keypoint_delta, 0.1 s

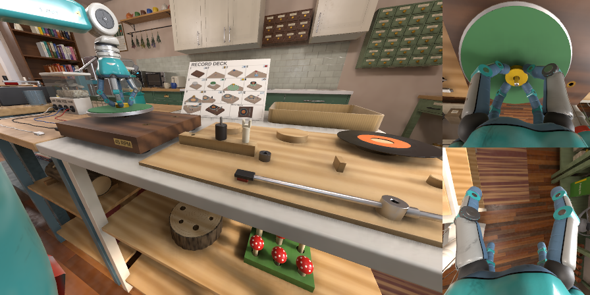R 532 -59 -65, 39 88 28, 36 14 -92, 126, tips 0 -73 123, 73 0 123, 0 73 123, -73 0 123. L -331 56 508, 1 100 -1, 89 -1 46, 33, tips 0 24 122, 23 0 122, 0 -23 122, -23 0 122. Base. Head 40 23. Camera 155, 0 39 92, 100 0 0

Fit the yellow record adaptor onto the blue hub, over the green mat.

R500501506500503486492500520t500512500i487500500m500488500r513500500 L500499501488500492513500505t500500500i499500500m500500500r501500500 B500500500 E500500
